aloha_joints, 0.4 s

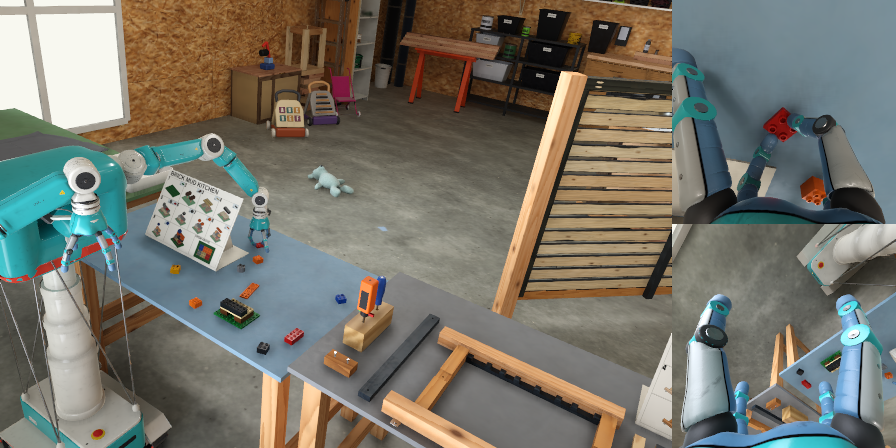R joints 96 45 -52 87 102 -115 -23, 458 -155 422, 0 0 -100, 0 100 0, 126, tips 0 -73 123, 72 0 123, 0 72 123, -72 0 123. L joints 49 94 -107 69 -46 40 23, 264 724 17, 2 0 -100, 49 87 1, 20, tips 0 14 124, 96 0 109, 0 -19 124, -95 0 110. Torso joints 434. Base. Camera 1495 -794 1129, -44 77 -45, 84 54 10
[0.854, 1.643, -1.859, 1.201, -0.802, 0.693, 0.408, 0.16, 0.000, 0.014, 0.124, 0.096, 0.000, 0.109, 0.000, -0.019, 0.124, -0.095, 0.000, 0.110, 1.679, 0.788, -0.899, 1.525, 1.778, -2.010, -0.398, 1.00, 0.000, -0.073, 0.123, 0.072, 0.000, 0.123, 0.000, 0.072, 0.123, -0.072, 0.000, 0.123, 0.434, 0.000, 0.000, 0.000]

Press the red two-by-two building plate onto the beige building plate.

[0.867, 1.660, -1.861, 1.221, -0.816, 0.704, 0.419, 0.02, 0.000, 0.005, 0.119, 0.089, 0.000, 0.114, 0.000, -0.004, 0.118, -0.090, 0.000, 0.114, 1.679, 0.789, -0.898, 1.526, 1.778, -2.010, -0.398, 1.00, 0.000, -0.073, 0.123, 0.072, 0.000, 0.123, 0.000, 0.072, 0.123, -0.072, 0.000, 0.123, 0.433, 0.000, 0.000, 0.000]
